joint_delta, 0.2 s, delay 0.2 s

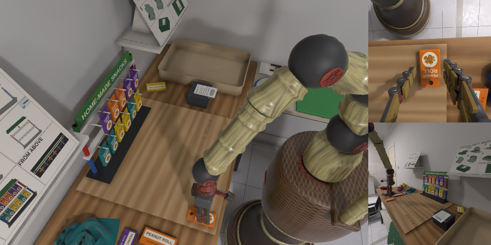R joints -31 14 40 101 5 29 28, 412 243 865, -9 0 -100, 2 100 -1, 59. Torso joints 256. Base. Camera 401 652 1832, 16 -63 -76, -96 -28 2

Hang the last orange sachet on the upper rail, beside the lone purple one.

R502519512491514478490500
